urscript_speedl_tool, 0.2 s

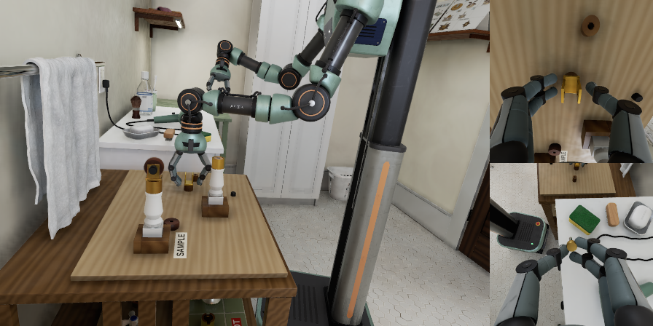R -105 151 1367, -5 80 -60, -99 -12 -9, 3, tips 0 -12 145, 12 13 147, -12 4 143. L -131 351 886, 0 100 0, 99 0 15, 43, tips 0 31 145, 12 -29 147, -12 -29 146. Base. Camera 395, 3 30 95, 99 -10 0

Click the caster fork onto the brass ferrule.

speedl(in_tool([0.000, 0.000, 0.000, 0.00, 0.00, 0.00]), a=5) # right
rq_move(255) # right
set_thumb([0.000, 0.000, 0.000]) # right
set_index([0.000, 0.000, 0.000]) # right
set_middle([0.000, 0.000, 0.000]) # right
speedl(in_tool([0.001, 0.000, 0.015, 0.03, 0.01, 0.00]), a=5) # left
rq_move(186) # left
set_thumb([0.000, -0.026, 0.001]) # left
set_index([0.000, 0.026, 0.000]) # left
set_middle([0.000, 0.026, 0.000]) # left
set_base([0.000, 0.000, 0.00])
